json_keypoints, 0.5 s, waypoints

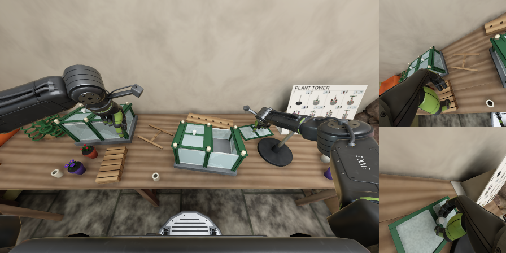R 625 -428 26, 0 1 -100, 68 -73 -1, 29, tips 15 25 125, 24 69 125, 6 69 125, -10 40 66, -21 39 60. L 399 252 283, -27 2 -96, -91 -34 25, 28, tips 15 -25 124, 24 -68 125, 6 -68 125, -10 -40 66, -21 -39 59. Base. Head 0 49. Camera 102 0 648, 66 0 -75, 0 -100 0
{"right": {"points": [624.7, -428.8, 146.3, 608.0, -409.6, 26.5, 641.4, -445.4, 26.1], "thumb": [15.2, 24.7, 124.7], "index": [23.6, 68.7, 125.0], "middle": [6.3, 68.7, 124.9], "ring": [-9.6, 40.0, 66.3], "little": [-21.3, 39.0, 59.8]}, "left": {"points": [431.8, 249.8, 398.8, 377.7, 244.0, 289.2, 420.9, 260.2, 277.4], "thumb": [14.6, -25.5, 124.4], "index": [23.7, -68.0, 125.1], "middle": [6.0, -68.1, 125.0], "ring": [-9.8, -39.7, 65.5], "little": [-21.0, -38.8, 59.5]}, "base": [0.0, 0.0, 0.000], "head": [-0.001, 0.851]}

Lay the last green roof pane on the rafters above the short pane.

{"right": {"points": [624.3, -429.9, 146.3, 613.3, -415.2, 26.5, 636.0, -440.3, 26.1], "thumb": [15.3, 32.6, 124.1], "index": [23.6, 62.0, 125.0], "middle": [6.3, 60.9, 124.9], "ring": [-9.7, 39.8, 65.9], "little": [-21.6, 38.9, 59.2]}, "left": {"points": [431.7, 250.0, 399.2, 377.2, 244.1, 289.7, 421.3, 260.7, 277.7], "thumb": [14.6, -25.6, 124.4], "middle": [6.1, -68.6, 125.0], "ring": [-9.7, -40.0, 64.6], "little": [-20.7, -38.8, 59.5]}, "base": [-0.1, -0.6, 0.000]}
